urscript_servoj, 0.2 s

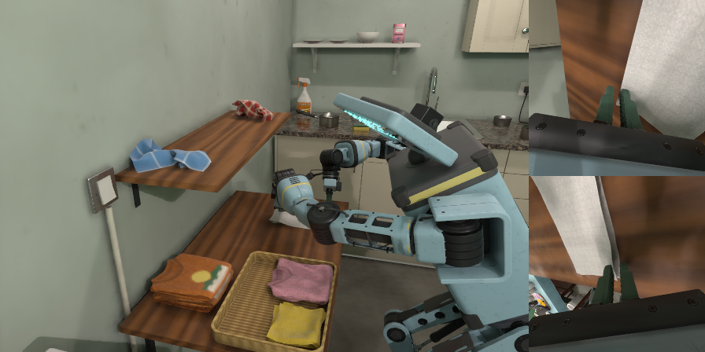R joints 106 73 -75 125 102 -74 46, 411 -253 829, -4 41 -91, 5 -91 -41, 11. L joints 111 -16 -75 48 76 -61 -120, 597 -234 828, 18 -55 -82, 4 83 -55, 11. Torso joints 308. Base. Camera 321 1062 1491, 24 -90 -37, -97 -26 -1
servoj([1.8533, 1.2668, -1.3065, 2.1800, 1.7853, -1.2947, 0.8007]) # right
rq_move(229) # right
servoj([1.9388, -0.2721, -1.3122, 0.8363, 1.3307, -1.0589, -2.0915]) # left
rq_move(229) # left
set_torso([0.308])
set_base([0.000, 0.000, 0.0000])

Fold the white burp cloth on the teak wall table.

servoj([1.9039, 1.2672, -1.3354, 2.1877, 1.7807, -1.3228, 0.8197]) # right
rq_move(228) # right
servoj([1.9476, -0.2869, -1.3002, 0.8117, 1.3408, -1.0619, -2.1102]) # left
set_torso([0.309])
set_base([0.000, 0.000, 0.0003])
